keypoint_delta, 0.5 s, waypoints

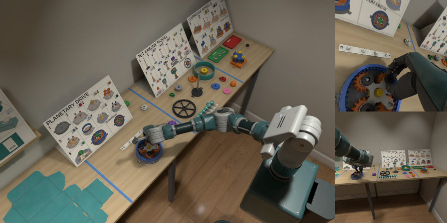R -101 1293 809, 0 100 -1, -34 1 94, 14, tips 10 34 123, 26 63 125, 5 63 125, -10 41 57, -22 41 52. Base. Camera 1351, 0 79 61, 100 0 0

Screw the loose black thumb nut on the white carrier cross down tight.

R498499498486501514514500490t514528488i495483494m500485493r500502499l500501499 B500500500
